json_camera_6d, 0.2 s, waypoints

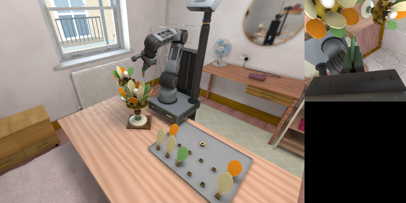R -38 -229 975, -21 48 85, -60 -75 27, 2. Base. Camera 1573, -1 -84 -54
{"arm": {"position": [-0.038, -0.229, 0.975], "rotation": [-0.769, 0.452, -0.452, -0.602, -0.750, 0.275], "gripper": 0.002}, "base": [0.000, 0.000, 0.000]}

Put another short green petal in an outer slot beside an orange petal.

{"arm": {"position": [-0.078, -0.250, 1.009], "rotation": [-0.852, 0.398, -0.341, -0.504, -0.799, 0.326], "gripper": 0.003}, "base": [0.000, 0.000, -0.001]}
